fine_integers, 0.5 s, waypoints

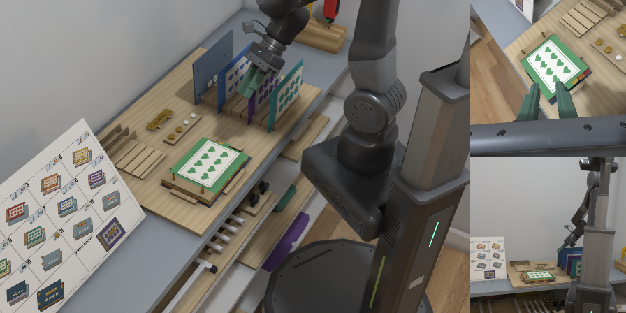R 293 229 1017, -13 66 -74, 98 -5 -22, 22. Base. Camera -764 841 1961, 63 -35 -69, -49 -87 -1
29309,22939,101706,-18529,-16180,-4805,2179,0,0,0

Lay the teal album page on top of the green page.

33149,10453,101203,-11664,-17950,-6358,2179,-1,7,1
